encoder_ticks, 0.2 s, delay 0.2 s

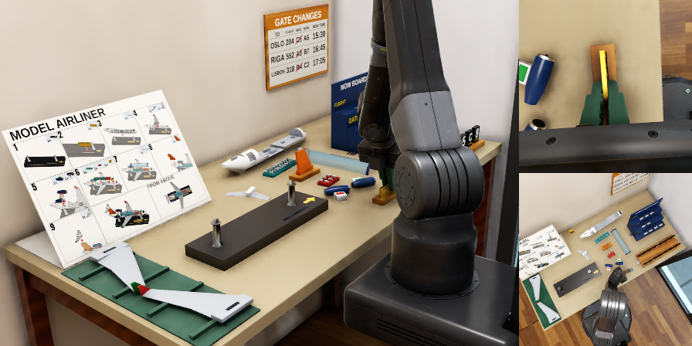R joints 38 36 124 -68 18 -63, 316 -315 36, 0 -36 -93, -100 0 0, 5. Torso joints 422. Base. Camera -334 923 596, 61 -71 -36, -77 -64 -4
2485,2457,3457,1276,2248,1327,5,422,0,0,2048

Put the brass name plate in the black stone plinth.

2456,2421,3443,1415,2282,1209,0,422,0,0,2048
